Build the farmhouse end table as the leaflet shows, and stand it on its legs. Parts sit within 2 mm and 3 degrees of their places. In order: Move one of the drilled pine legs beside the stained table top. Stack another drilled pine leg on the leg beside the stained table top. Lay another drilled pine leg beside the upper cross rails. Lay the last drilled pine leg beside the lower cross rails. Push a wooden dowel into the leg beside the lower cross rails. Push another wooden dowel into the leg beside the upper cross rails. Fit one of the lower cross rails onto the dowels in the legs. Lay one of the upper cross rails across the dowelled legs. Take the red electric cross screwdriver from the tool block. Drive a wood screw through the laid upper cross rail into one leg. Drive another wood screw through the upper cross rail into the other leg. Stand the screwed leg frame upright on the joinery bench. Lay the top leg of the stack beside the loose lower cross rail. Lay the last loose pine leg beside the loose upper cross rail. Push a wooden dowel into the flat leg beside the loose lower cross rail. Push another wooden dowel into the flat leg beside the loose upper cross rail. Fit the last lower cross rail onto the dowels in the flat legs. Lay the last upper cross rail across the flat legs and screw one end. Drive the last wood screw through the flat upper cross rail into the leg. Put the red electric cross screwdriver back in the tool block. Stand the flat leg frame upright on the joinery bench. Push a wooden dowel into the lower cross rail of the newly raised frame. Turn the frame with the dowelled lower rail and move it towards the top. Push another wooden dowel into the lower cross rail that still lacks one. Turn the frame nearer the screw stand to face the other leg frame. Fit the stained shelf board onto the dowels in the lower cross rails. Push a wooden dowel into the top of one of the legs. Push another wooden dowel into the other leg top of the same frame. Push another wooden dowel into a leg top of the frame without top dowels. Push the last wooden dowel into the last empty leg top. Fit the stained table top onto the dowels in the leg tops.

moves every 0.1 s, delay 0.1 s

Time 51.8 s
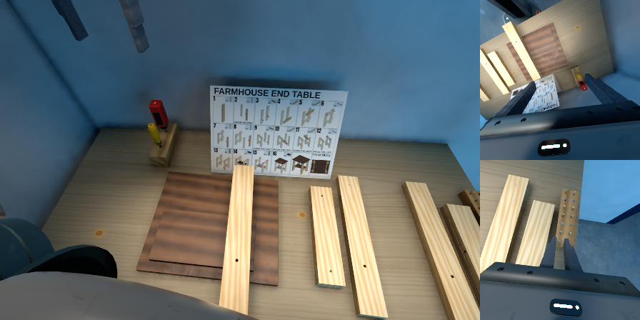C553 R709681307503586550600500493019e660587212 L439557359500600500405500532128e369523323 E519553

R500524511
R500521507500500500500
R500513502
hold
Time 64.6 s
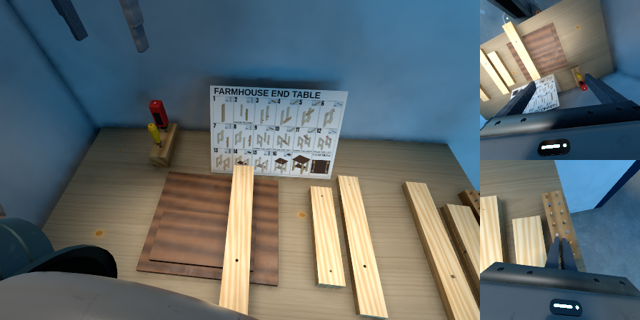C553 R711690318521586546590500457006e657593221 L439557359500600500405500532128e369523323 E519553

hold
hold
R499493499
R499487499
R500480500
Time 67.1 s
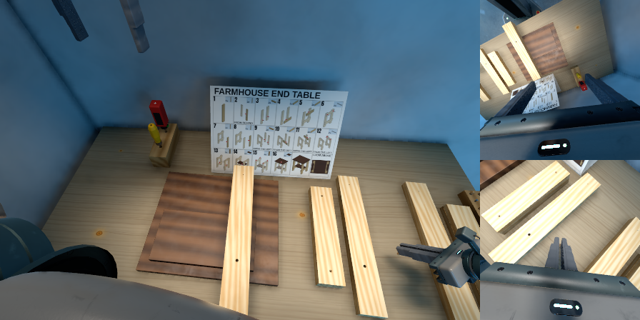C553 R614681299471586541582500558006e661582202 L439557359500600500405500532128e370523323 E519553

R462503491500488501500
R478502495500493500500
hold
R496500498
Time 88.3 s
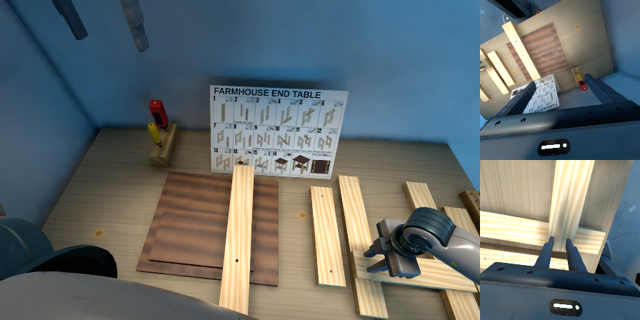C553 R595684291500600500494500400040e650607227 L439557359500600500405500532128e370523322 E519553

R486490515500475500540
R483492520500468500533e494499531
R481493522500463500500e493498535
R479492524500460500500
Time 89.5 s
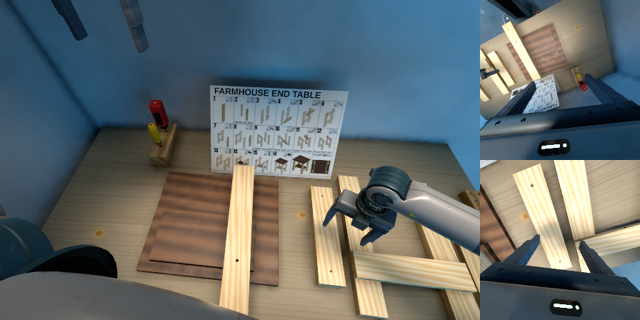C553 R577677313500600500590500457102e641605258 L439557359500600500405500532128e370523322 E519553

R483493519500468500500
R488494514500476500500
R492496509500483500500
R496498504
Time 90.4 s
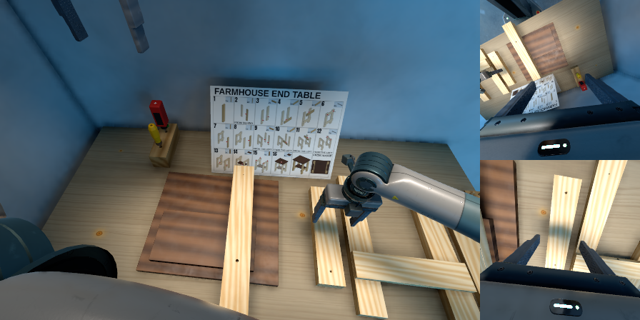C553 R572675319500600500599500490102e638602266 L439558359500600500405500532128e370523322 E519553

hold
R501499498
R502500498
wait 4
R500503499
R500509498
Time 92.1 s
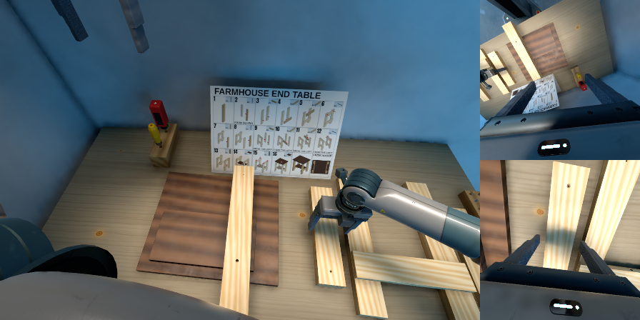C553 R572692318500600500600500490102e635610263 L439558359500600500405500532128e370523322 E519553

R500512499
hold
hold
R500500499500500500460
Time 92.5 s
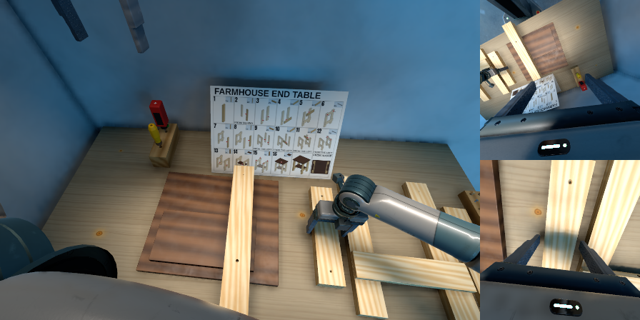C553 R572696318500600500600500490102e634611262 L439558359500600500405500532128e370523322 E519553

R500500499500500500460
R500499499500500500460
R501499499500500500490
R501499499500500500490
R501499499500500500490
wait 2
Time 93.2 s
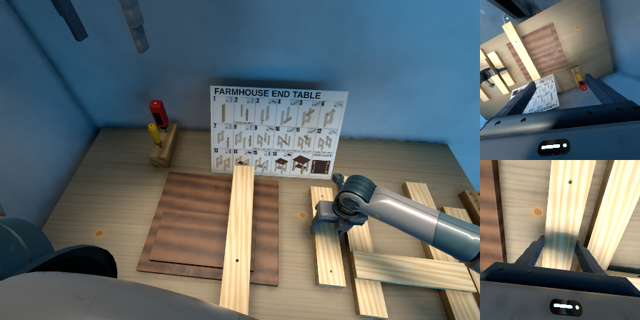C553 R572696318500600500600500490076e634611262 L439558359500600500405500532128e370523322 E519553

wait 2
R500494499
R500488499
R502479501500502500500
R506474502500505500500
R515473505500511500500
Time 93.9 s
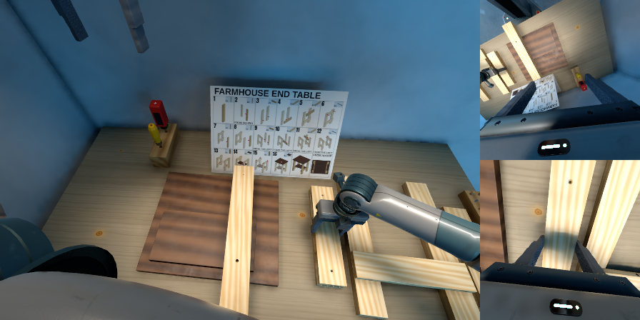C553 R572693318500600500599500489076e635610262 L439558359500600500405500532128e370523322 E519553

R523476507500516500500
R532478511500523500500
R539480513500527500500e514486493
R542482515500530500500e514486492
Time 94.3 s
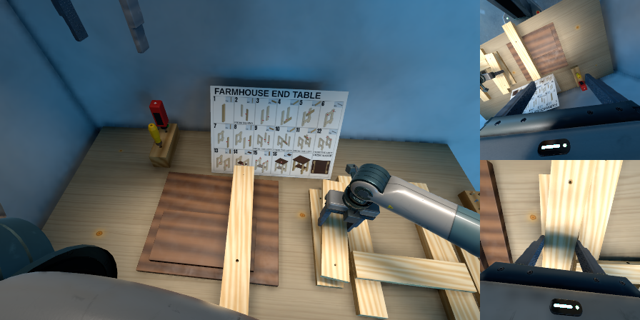C553 R579686321500600500596500472076e639606260 L439558359500600500405500532128e370523322 E519553

R544484516501532500500
R545487517501533500500
R547491517501534499500
R550493518501536499500
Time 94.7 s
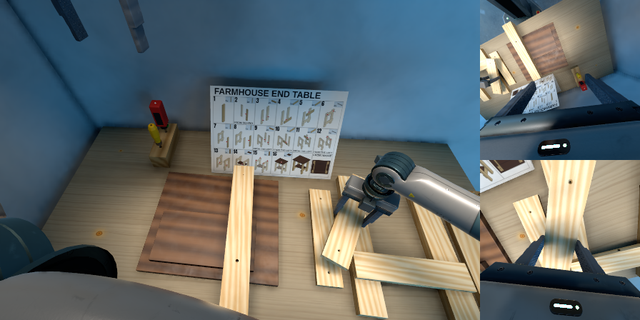C553 R592681326499600500581501441076e643603257 L439558359500600500405500532128e370523322 E519553

R554494520501538499500
R557494521501540500500
R558494521500542500500
R558493521500542500500
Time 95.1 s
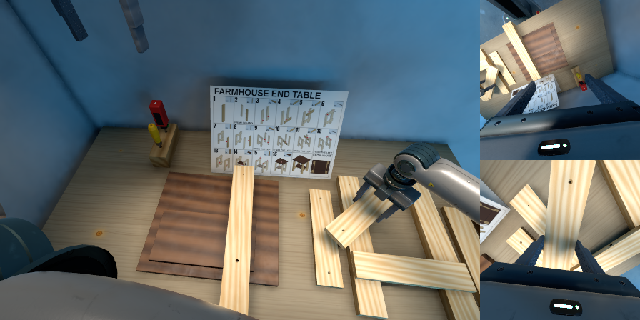C553 R609680333500600500550500414076e644601256 L439558359500600500405500532128e370523322 E519553

R557493520501541499500
R551494518501537499500
R544495516501532499500
R533496512500524499500
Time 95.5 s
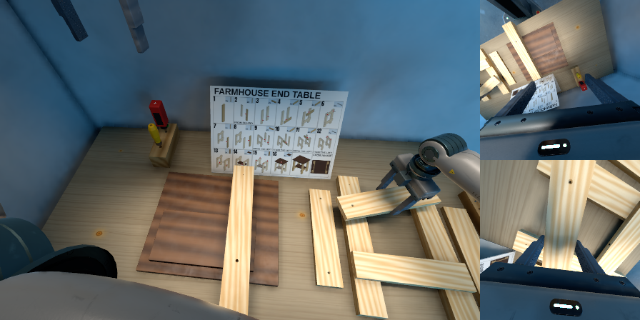C553 R626679339500600500509500400076e644600257 L439558359500600500405500532128e369523322 E519553

R523496508500517499500
R514497504
R507497501501505500500
hold
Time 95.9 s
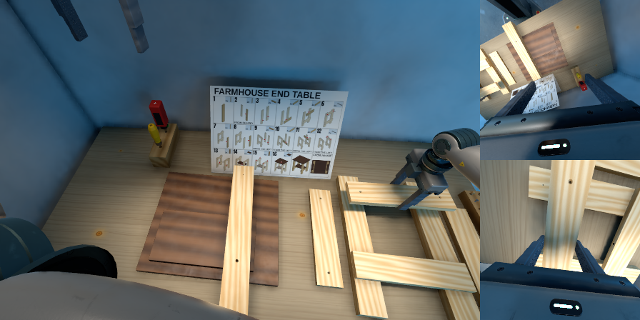C553 R633678342501600500491500400076e644599258 L439558359500600500405500532128e369523322 E519553

hold
R500499499500500500500
hold
hold
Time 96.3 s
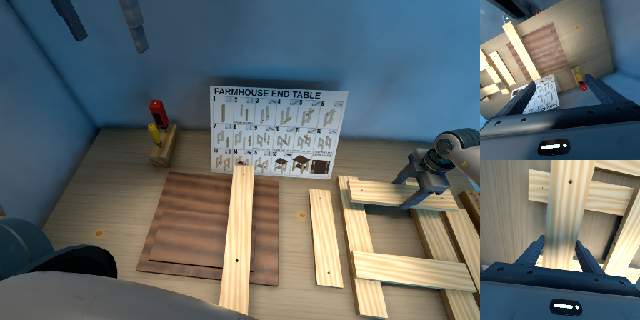C553 R634678342500600501490501401076e644599258 L439557359500600500405500532128e369523322 E519553

R500501504
R501506511
R503514523
R504521534
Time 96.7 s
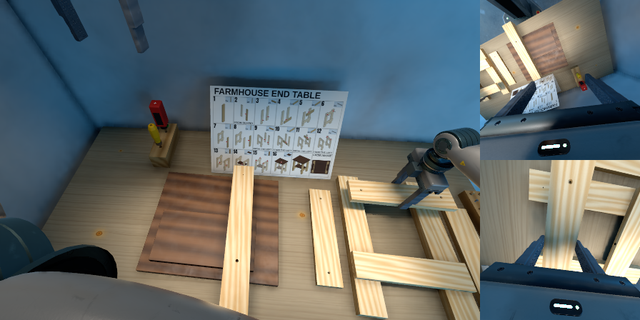C553 R634679344500600500490500401076e642600261 L439557359500600500405500532128e369523322 E519553

R504526540
R504527540
R503524530
R502520520
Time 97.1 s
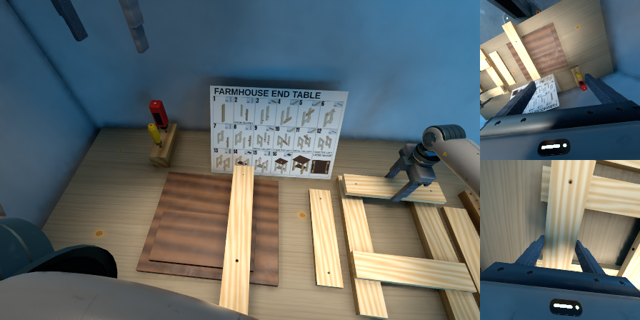C553 R635688356500600500490500401076e632602274 L439558359500600500405500532128e369523322 E519553

R501516509
R501511503
R501506500
hold
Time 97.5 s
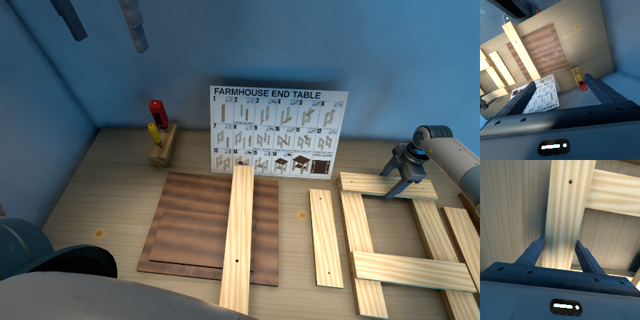C553 R636693360501600500490500401076e628603277 L439557359500600500405500532128e369523322 E519553

hold
hold
R500498499
R500496499
R500496499500501500500
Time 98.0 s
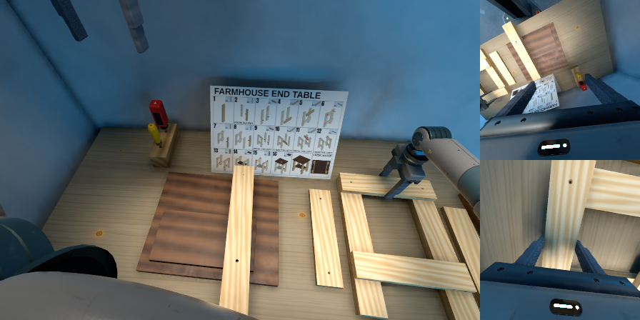C553 R636693360500600500490500401076e628603277 L439558359500600500405500532128e369523322 E519553

R499497498
R499499498500501500500
R499501499
hold
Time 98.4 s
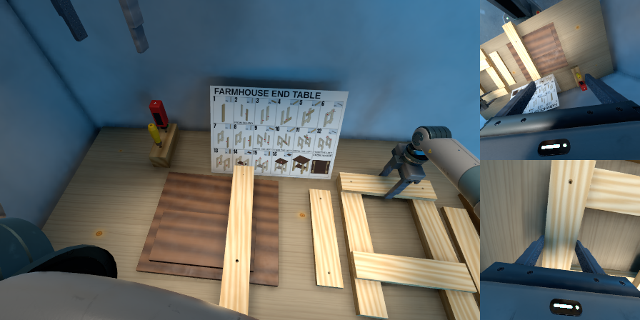C553 R635693360501600500489500401076e628603277 L439558359500600500405500532128e369523322 E519553

hold
R500499499
hold
hold
R500500499500500500517 L499504502500502500460
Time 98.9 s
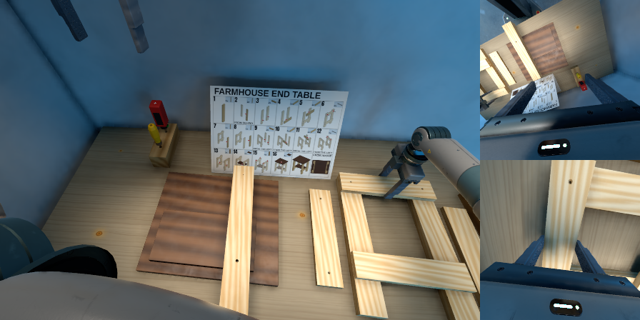C553 R635694360500600500489500401076e628603278 L439558359500600500405500532128e369523322 E519553

R500499499 L498510506501505499460
R500494499 L496521515502510498460
R500486498 L494532524503515497480
R500474497 L491545534504521496500
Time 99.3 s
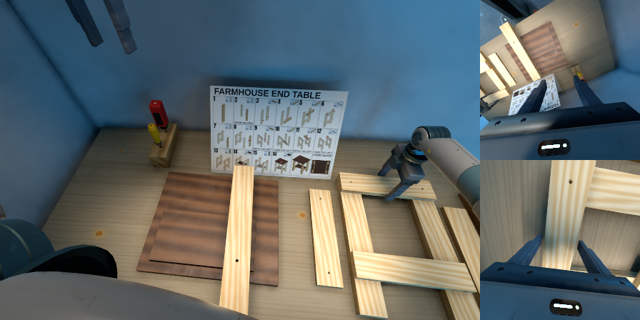C553 R635692360500600500489500401093e628603278 L438563363502600501408501540068e368526322 E519553

R500465496 L489555542505526495500
R500461490 L488561547505529494500
R499460483 L487564549506531494500e493528499
R497459472 L487566550506531494500e496525501
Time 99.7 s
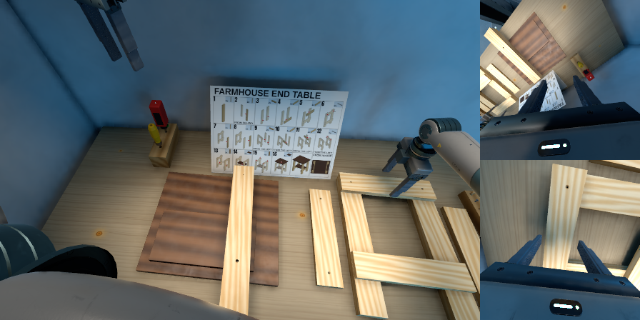C553 R635682358501600500489500401093e634599273 L435581376509600503423505564068e366536321 E519553

R496455463 L487566550507531494500
R495448453 L487567550507531494500
R494442446 L487567550507531493500
R493438441 L487567550507531493500
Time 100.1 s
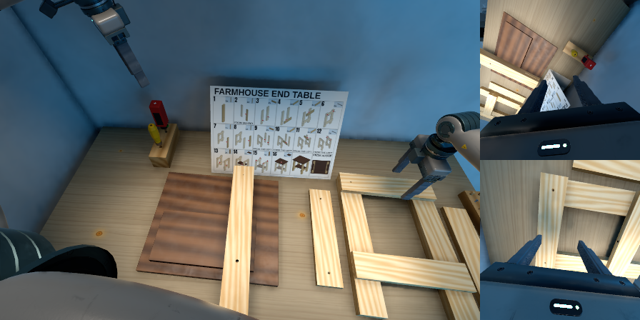C553 R634667346501600501489501401093e645595261 L431602392517598505449505586068e365543323 E519553

R493437439 L487566550507531494500
R493436439e521483469 L487566550507531494500e523523524
R493436439e527469457 L487565549507531494500e528524527
R493436439 L488559544507528494500
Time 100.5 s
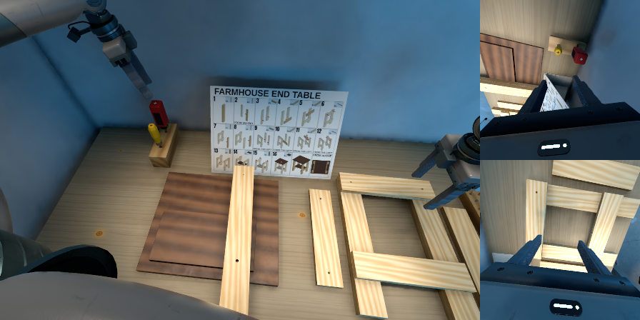C553 R632647328501600501489501401093e654588246 L427622408526597503481502598068e371551329 E519553

R494436438 L490551538506524495500
R493436438 L493538528505518497500
R493437439 L496526520504512498500
R494442445 L498514511503507499500
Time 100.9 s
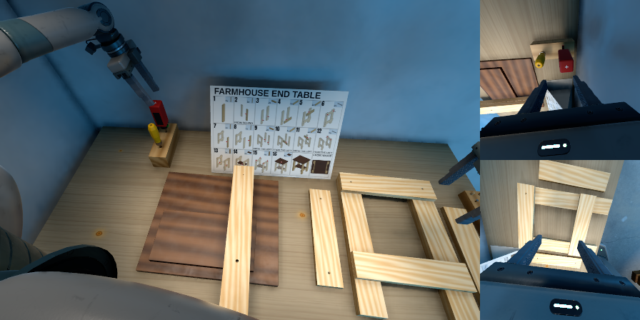C553 R630627310501600501489501401093e662576231 L424636418531595501503498600068e379557336 E519553

R495450452
R496462463
R497473474
R498484485 L501499500
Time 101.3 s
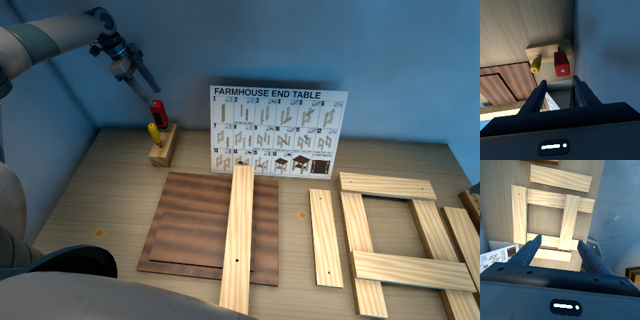C553 R629614297501600501489501401093e664569223 L423638420531595501506496600068e381559337 E519553

hold
hold
hold
hold
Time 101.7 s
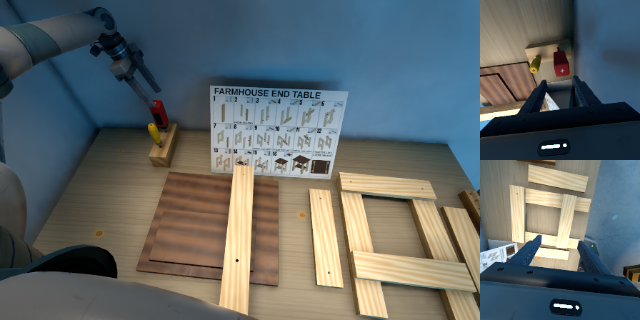C553 R628612295500600500489500401093e664568222 L423638420531595502506496600068e381559337 E519553

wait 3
L500498499
hold
hold
L500504499
L499510500
L498520501
L497527502500501500500
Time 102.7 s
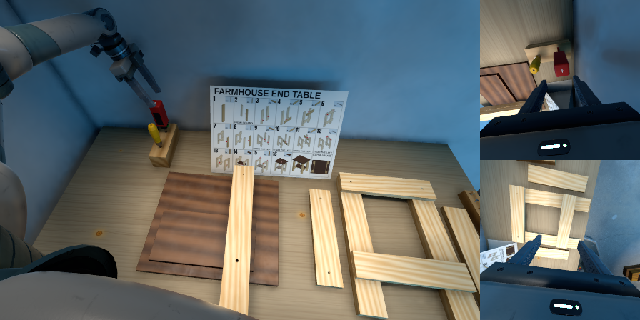C553 R628612296500600500489500401093e664568222 L423640420531595501506496600068e381560338 E519553

L497533501
L498536501
L499540500e514519506
L500542500e516520507
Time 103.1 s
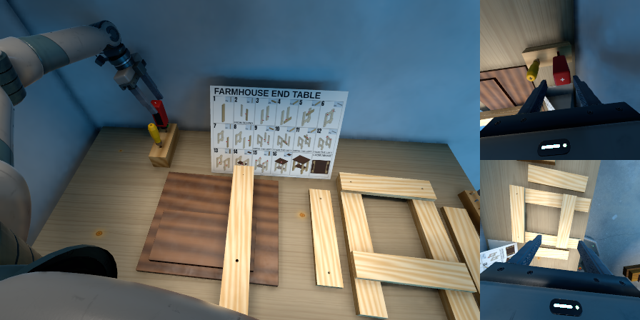C553 R628612296500600500489500401093e664568222 L423650421531595501507497600068e385565339 E519553

L500538500e516519507
L500533500e515518506
L500524500
L500518500
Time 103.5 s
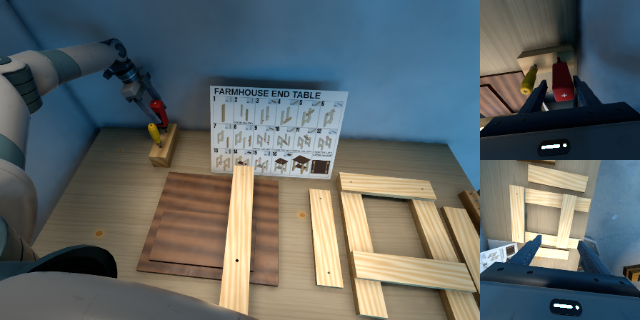C553 R628612296500600500489500401093e664568222 L423662421531595501507497600068e388571341 E519553

L500510500
hold
L500501499
L500499499500500500460
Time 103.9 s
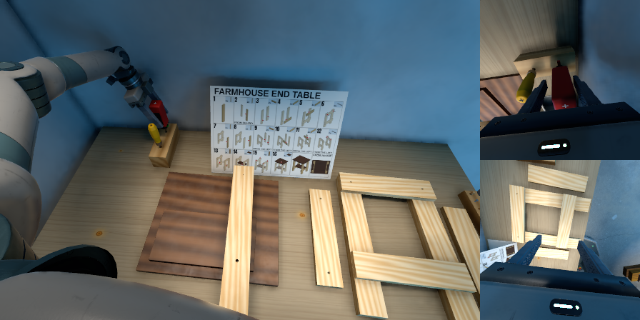C553 R628612295500600500489500401093e664568222 L423666422531595501507497600068e390573341 E519553

L500499499500500500460
L500499499500500500460
hold
hold
L500499498500500500460
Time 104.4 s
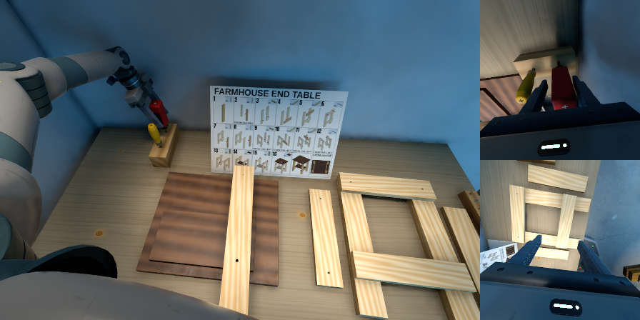C553 R628612296500600500489500401093e664568222 L423666422531595501507497600042e390573341 E519553

L500499498501500500490
L500499498501500500490
L500499498501500499490
hold
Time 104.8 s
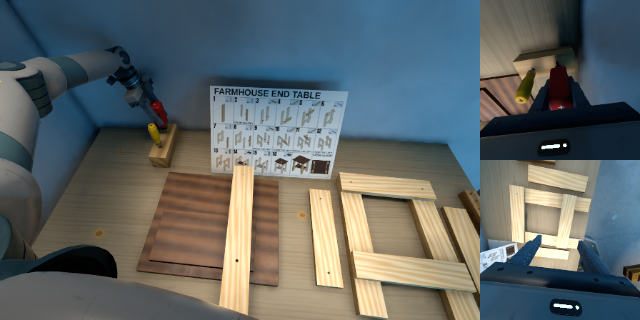C553 R628612295500600500489500401093e664568222 L423666422531595501507497600042e390573341 E519553

hold
hold
L500499498
L500499498501500500500
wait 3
L500493498
L500486497
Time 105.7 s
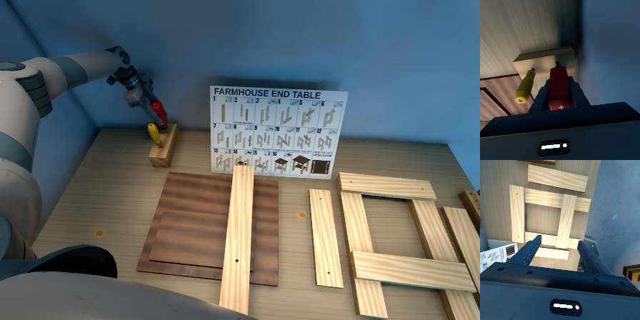C553 R628612295500600500489500401093e664568222 L423666422531595501507497600042e390573341 E519553

L500474497
L500463497
L500457498
L500456498
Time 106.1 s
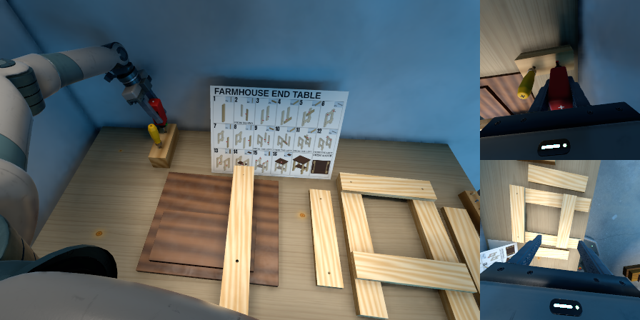C553 R628612295500600500489500401093e665568221 L423659421531595501507497600042e386568339 E519553

L500462498
R500500499 L500466498e496484501
L501466497e495483499
L503461496e495480499
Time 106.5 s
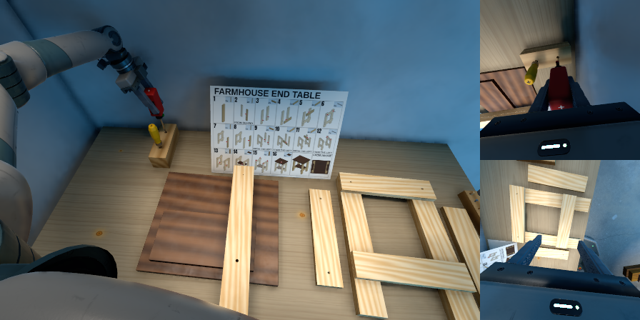C553 R628612295500600500489500401093e665568222 L423648421531595501507496600042e383563338 E519553

L508458493500501500500
L513458489500502500500
L522456485500503500500
L530452480500504499500
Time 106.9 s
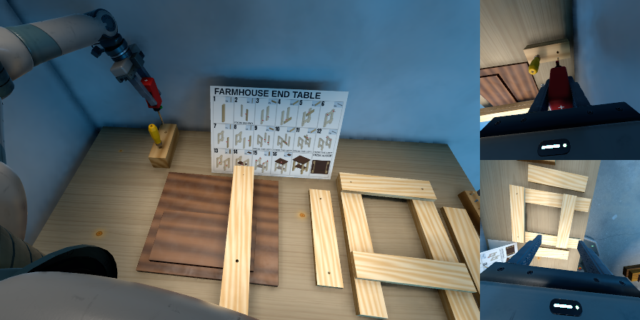C553 R628612295500600500489500401093e665568222 L425636419531595501508496600042e380557337 E519553

L535446474500505499500
L537442467500506499500e493477495
L533439460500508500500e490476492
L526440452500509500500e486478488
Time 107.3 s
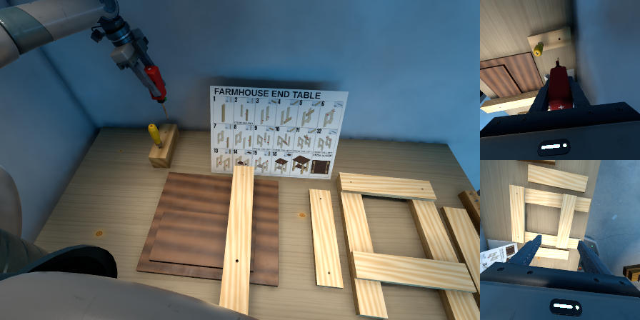C553 R628612295500600500489500401093e665568222 L436620412531595500513496599042e377550334 E519553

L517443444500509500500e481481483
L510446437499510499500e477484478
L504447432499510499500e473486472
L501448429499511500500
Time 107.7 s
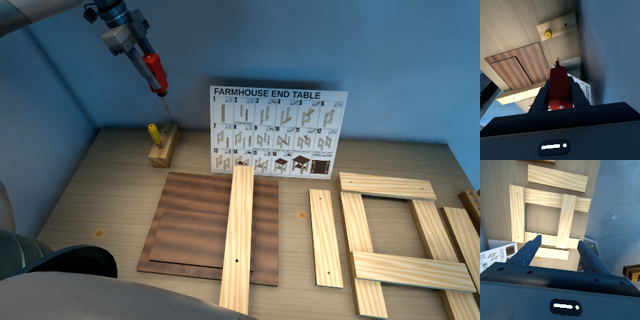C553 R628613295500600500489500401093e664568222 L441603395531595497523496597042e369545327 E519553

L499448427499511500500
L499449428499511500500
L499453433499510500500
L499459441499509500500
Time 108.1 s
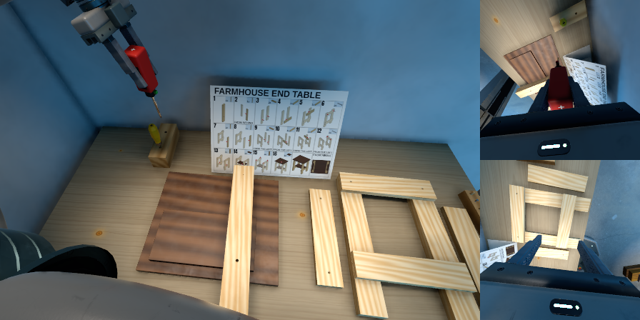C553 R628612296500600500489500401093e665568222 L441587374530595494533496594042e361542318 E519553

L499468455499507500500
L499477468499505500500
L499486481
hold
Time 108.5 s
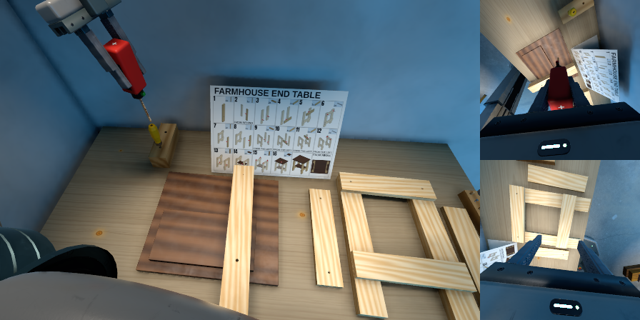C553 R628612296500600500489500401093e665568222 L441578360530595491540496592042e359541315 E519553

hold
L500498498
hold
hold
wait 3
